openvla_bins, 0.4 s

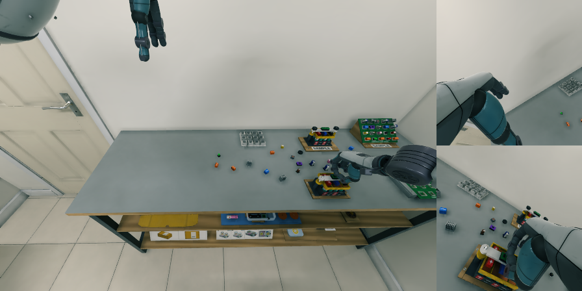R 499 128 653, 0 71 70, 4 -70 71, 0, tips 24 50 132, 30 63 133, 9 56 79. L -168 -257 401, 0 72 70, 2 70 -72, 119, tips 21 14 152, 30 -130 154, 6 -130 154. Base. Camera 648, 0 -72 -70

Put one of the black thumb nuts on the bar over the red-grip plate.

128 113 112 128 128 128 0 128 128 128 128 128 128 128 128 128 128 128 128 128 128 128 255 128 128 128 128 128 128 128 128 128 128 128 128
